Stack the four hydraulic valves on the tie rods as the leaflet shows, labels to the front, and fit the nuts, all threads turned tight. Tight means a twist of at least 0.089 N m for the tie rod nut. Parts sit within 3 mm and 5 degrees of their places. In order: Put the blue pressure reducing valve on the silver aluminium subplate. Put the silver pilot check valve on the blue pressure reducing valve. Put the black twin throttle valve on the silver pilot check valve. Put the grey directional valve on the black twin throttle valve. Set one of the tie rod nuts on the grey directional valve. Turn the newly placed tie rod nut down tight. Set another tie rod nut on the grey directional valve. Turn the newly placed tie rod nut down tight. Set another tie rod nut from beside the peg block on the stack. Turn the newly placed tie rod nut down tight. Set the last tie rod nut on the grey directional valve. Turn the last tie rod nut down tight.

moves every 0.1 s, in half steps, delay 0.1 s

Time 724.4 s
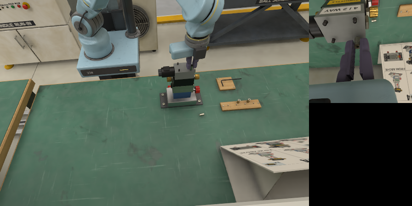C556 R527611360500600499600500498009e478540422

R498502498502618500500
R498504498502618500500
R498504498502616498500
R497504497502618498500e535526526
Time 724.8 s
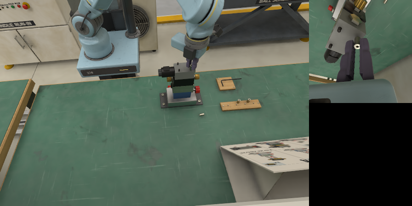C556 R527611359500600500561500421009e484543427

R496504499502616500500
R496504499502618500500
R496504501500616500500
R496504501500606500500
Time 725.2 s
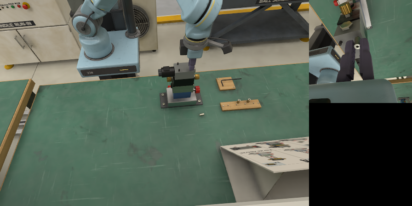C556 R526611359500600500477500403009e492550432

R496504499500564500500
R497504495500510500510
R501504494500448500506
R505502495500402500500
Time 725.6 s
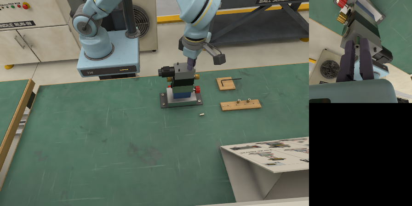C556 R525611358500600500448500414016e493551432

R505498497498386500500e470472477
R506498499498382500500
R508500502500382500500
R508498502500384500500
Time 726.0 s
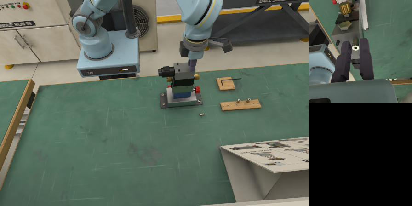C556 R527611358500600500532500405015e486545427

R507500506498384500500
R505500507498382500500
R503498507498382500500
R501498506500382500500e475486482
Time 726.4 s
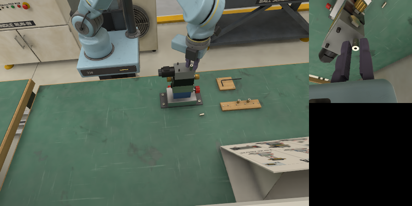C556 R528611359500600500594500465015e479540422

R498500508500382502500
R498502508498382502500
R496498507498386500500
R496498507500388500500
